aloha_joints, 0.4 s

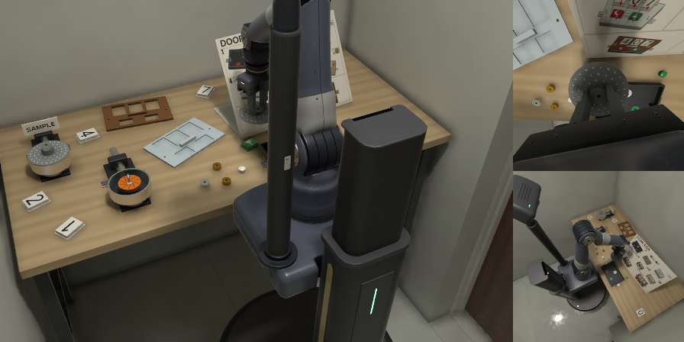R joints 2 18 110 0 52 -20, 391 -10 134, 0 -1 -100, 32 -95 1, 31. Torso joints 498. Base. Camera -781 544 994, 69 -33 -64, -43 -91 0
[0.028, 0.316, 1.918, -0.008, 0.907, -0.349, 0.28, 0.498, 0.000, 0.000, 0.000]

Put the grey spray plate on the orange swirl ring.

[-0.260, 0.315, 1.872, 0.003, 0.948, -0.288, 0.00, 0.498, 0.000, 0.000, 0.000]
